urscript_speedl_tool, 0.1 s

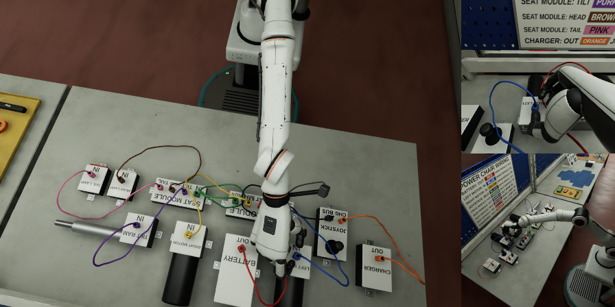R 189 826 34, 49 83 -27, -46 -1 -89, 19, tips 24 38 154, 24 94 156, 9 63 99, -14 57 89, -31 56 80. Base. Camera 1790, 1 93 37, 100 -1 0

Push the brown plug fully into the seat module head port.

speedl(in_tool([-0.002, -0.070, -0.210, 0.00, 0.00, 0.00]), a=5)
rq_move(221)
set_thumb([0.000, 0.000, 0.000])
set_index([0.000, 0.000, 0.000])
set_middle([0.000, 0.001, 0.012])
set_ring([0.000, -0.010, 0.016])
set_little([0.012, -0.005, 0.013])
set_base([0.000, 0.000, 0.00])
